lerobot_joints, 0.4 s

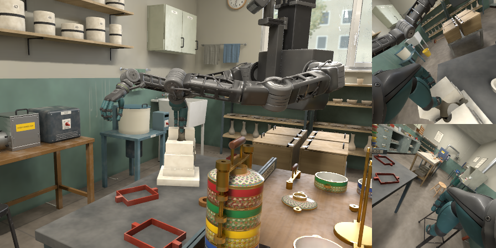R joints 70 28 -47 46 74 -60 -26, 776 -275 210, 10 9 -99, 85 51 13, 38, tips 15 20 124, 21 73 126, 4 73 125, -13 74 122. L joints 76 9 -67 52 104 -93 -82, 575 -7 195, -1 0 -100, 57 82 -1, 24, tips 17 -28 124, 21 -68 125, 4 -67 125, -12 -65 121. Torso joints 369. Base. Camera 1131 1016 424, -48 -86 -18, -87 48 3
{"right_j1.pos": 70.5, "right_j2.pos": 28.3, "right_j3.pos": -46.5, "right_j4.pos": 46.2, "right_j5.pos": 73.6, "right_j6.pos": -60.2, "right_j7.pos": -26.2, "right_grip.pos": 40, "right_thumb_x.pos": 14.9, "right_thumb_y.pos": 19.9, "right_thumb_z.pos": 124.3, "right_index_x.pos": 20.6, "right_index_y.pos": 73.1, "right_index_z.pos": 125.6, "right_middle_x.pos": 4.1, "right_middle_y.pos": 73.3, "right_middle_z.pos": 125.0, "right_ring_x.pos": -12.7, "right_ring_y.pos": 73.9, "right_ring_z.pos": 121.7, "left_j1.pos": 76.2, "left_j2.pos": 8.8, "left_j3.pos": -66.9, "left_j4.pos": 52.1, "left_j5.pos": 103.8, "left_j6.pos": -93.4, "left_j7.pos": -81.7, "left_grip.pos": 25, "left_thumb_x.pos": 16.7, "left_thumb_y.pos": -28.1, "left_thumb_z.pos": 124.0, "left_index_x.pos": 20.6, "left_index_y.pos": -68.0, "left_index_z.pos": 125.0, "left_middle_x.pos": 3.8, "left_middle_y.pos": -66.8, "left_middle_z.pos": 125.0, "left_ring_x.pos": -12.3, "left_ring_y.pos": -65.0, "left_ring_z.pos": 121.4, "t1.pos": 368.6, "forward.pos": 0.0, "left.pos": 0.0, "turn_left.pos": 0.0}

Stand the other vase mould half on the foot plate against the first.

{"right_j1.pos": 70.5, "right_j2.pos": 28.2, "right_j3.pos": -46.5, "right_j4.pos": 46.1, "right_j5.pos": 73.7, "right_j6.pos": -60.2, "right_j7.pos": -26.3, "right_grip.pos": 40, "right_thumb_x.pos": 14.9, "right_thumb_y.pos": 19.8, "right_thumb_z.pos": 124.3, "right_index_x.pos": 20.6, "right_index_y.pos": 73.0, "right_index_z.pos": 125.6, "right_middle_x.pos": 4.2, "right_middle_y.pos": 74.0, "right_middle_z.pos": 125.0, "right_ring_x.pos": -12.7, "right_ring_y.pos": 74.2, "right_ring_z.pos": 121.7, "left_j1.pos": 74.5, "left_j2.pos": 8.2, "left_j3.pos": -67.4, "left_j4.pos": 50.9, "left_j5.pos": 102.4, "left_j6.pos": -92.0, "left_j7.pos": -83.4, "left_grip.pos": 10, "left_thumb_x.pos": 16.8, "left_thumb_y.pos": -65.1, "left_thumb_z.pos": 107.0, "left_index_x.pos": 20.1, "left_index_y.pos": -45.8, "left_index_z.pos": 117.0, "left_middle_x.pos": 4.4, "left_middle_y.pos": -56.8, "left_middle_z.pos": 121.5, "left_ring_x.pos": -11.8, "left_ring_y.pos": -59.6, "left_ring_z.pos": 119.7, "t1.pos": 368.8, "forward.pos": -0.2, "left.pos": -0.2, "turn_left.pos": 0.0}
